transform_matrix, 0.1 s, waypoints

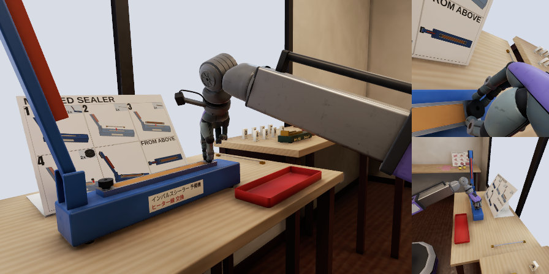R 786 77 95, 0 1 -100, 82 -58 0, 24, tips 16 28 121, 23 67 123, 6 66 122, -8 31 75, -17 31 66. Base. Camera 275 528 236, 75 -65 -13, -66 -75 -4
matrix: 0.579 0.815 0.001 0.786 0.815 -0.579 0.008 0.077 0.007 -0.004 -1.000 0.095; gripper: 0.024; thumb: 0.016 0.028 0.121; index: 0.023 0.067 0.123; middle: 0.006 0.066 0.122; ring: -0.008 0.031 0.075; little: -0.017 0.031 0.066
base: 0.000 0.000 0.000

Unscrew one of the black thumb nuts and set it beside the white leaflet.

matrix: 0.609 0.793 -0.003 0.787 0.793 -0.609 -0.001 0.077 -0.003 -0.002 -1.000 0.095; gripper: 0.006; thumb: 0.017 0.044 0.116; index: 0.023 0.059 0.121; middle: 0.006 0.059 0.120; ring: -0.009 0.031 0.074
